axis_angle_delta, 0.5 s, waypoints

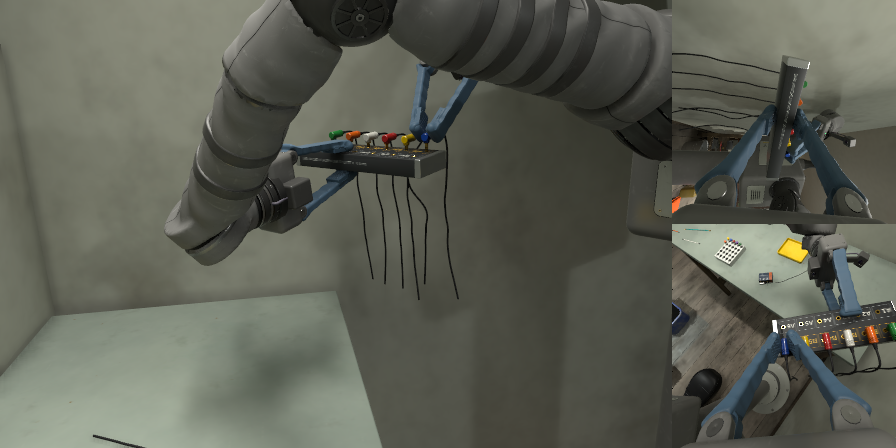R 328 271 318, -9 64 -76, 99 14 0, 9. L 438 332 273, 11 -99 13, -1 13 99, 24. Camera -161 899 417, 71 -65 -28, -69 -73 -5

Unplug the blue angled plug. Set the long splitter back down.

right position: 0.0 0.0 -0.3; gripper: 0.0
left position: 0.0 0.0 0.3; rotation: -0.66 0.75 -0.01 2.1; gripper: 0.0
